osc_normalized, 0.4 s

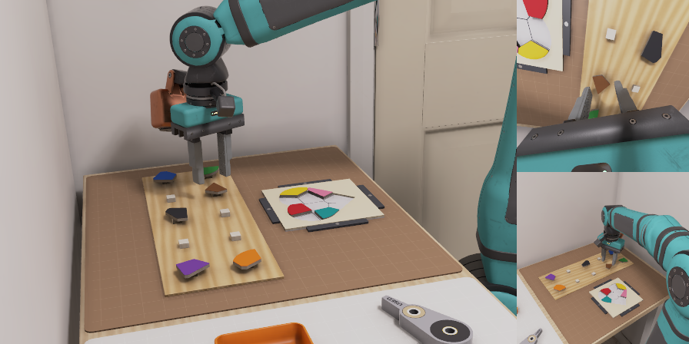R 394 -308 46, 1 0 -100, 100 8 1, 42. Camera 895 640 457, -49 -79 -36, -84 54 -5

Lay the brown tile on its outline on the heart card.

[-0.007, 0.005, -0.058, -0.004, 0.006, 0.000, 0.24]
